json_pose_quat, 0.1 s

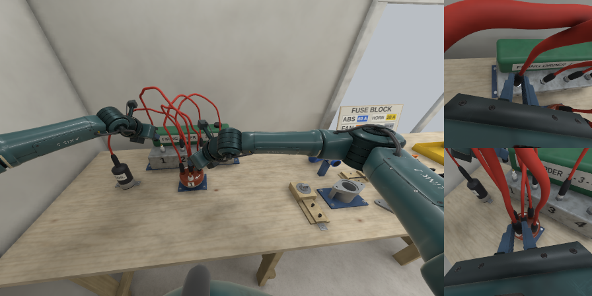R 535 36 158, 53 52 -67, 70 -71 1, 17. L 688 201 183, 71 -20 -68, -30 -95 -4, 17. Base. Camera 117 -11 502, 81 -11 -58, -13 -99 0
{"right": {"position": [0.535, 0.036, 0.158], "rotation": [0.150, -0.844, -0.350, -0.377], "gripper": 0.017}, "left": {"position": [0.688, 0.201, 0.183], "rotation": [0.042, 0.903, -0.149, 0.400], "gripper": 0.017}, "base": [0.000, 0.000, 0.000]}

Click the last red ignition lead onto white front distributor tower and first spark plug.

{"right": {"position": [0.545, 0.046, 0.151], "rotation": [0.155, -0.840, -0.344, -0.389], "gripper": 0.000}, "left": {"position": [0.705, 0.196, 0.185], "rotation": [0.050, 0.899, -0.134, 0.415], "gripper": 0.000}}
